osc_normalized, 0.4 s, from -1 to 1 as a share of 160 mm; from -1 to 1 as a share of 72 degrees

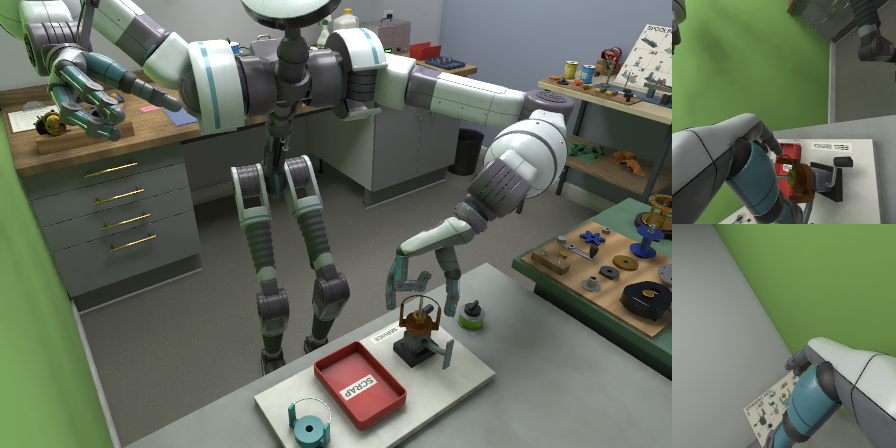R 595 -349 518, 57 73 -38, 82 -54 19, 119, tips 21 -14 152, 30 130 154, 6 130 155. L 718 49 136, 44 -27 -86, 52 85 0, 58, tips 21 -4 154, 21 -111 155, 9 -54 93. Base. Camera 1271 -335 735, -78 31 -54, 37 93 0

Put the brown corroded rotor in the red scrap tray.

[0.000, 0.000, 0.000, 0.000, 0.000, 0.000, -1.00, 0.000, 0.000, 0.000, 0.000, 0.000, 0.000, 0.000, 0.000, 0.000, 0.015, -0.005, -0.024, 0.000, 0.000, 0.000, 0.11, 0.000, -0.025, 0.000, 0.000, 0.014, 0.000, 0.000, 0.000, 0.000, 0.000, 0.000, 0.000]
